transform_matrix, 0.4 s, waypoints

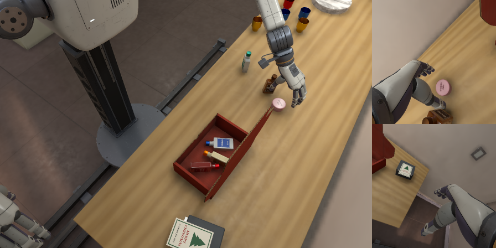R 408 -473 313, 0 0 -100, 100 0 0, 96, tips 15 -12 123, 21 106 124, 4 106 125, -13 107 122, -28 104 102. L 622 337 75, 0 0 -100, -99 10 0, 90, tips 15 6 124, 21 -99 126, 4 -99 125, -13 -100 122, -28 -99 105. Base. Camera 705 -334 823, -33 39 -86, 76 65 0
right matrix: 0.000 1.000 0.000 0.408 1.000 0.000 0.000 -0.473 0.000 0.000 -1.000 0.313; gripper: 0.096; thumb: 0.015 -0.012 0.123; index: 0.021 0.106 0.124; middle: 0.004 0.106 0.125; ring: -0.013 0.107 0.122; little: -0.028 0.104 0.102
left matrix: -0.101 -0.995 0.002 0.622 -0.995 0.101 -0.001 0.337 0.001 -0.002 -1.000 0.075; gripper: 0.090; thumb: 0.015 0.006 0.124; index: 0.021 -0.099 0.126; middle: 0.004 -0.099 0.125; ring: -0.013 -0.100 0.122; little: -0.028 -0.099 0.105
base: 0.000 0.000 0.000

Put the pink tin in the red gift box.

left matrix: -0.101 -0.995 0.001 0.622 -0.995 0.101 -0.001 0.338 0.001 -0.002 -1.000 0.026; gripper: 0.075; thumb: 0.015 -0.002 0.125; index: 0.021 -0.092 0.126; middle: 0.004 -0.089 0.125; ring: -0.013 -0.089 0.122; little: -0.028 -0.091 0.109
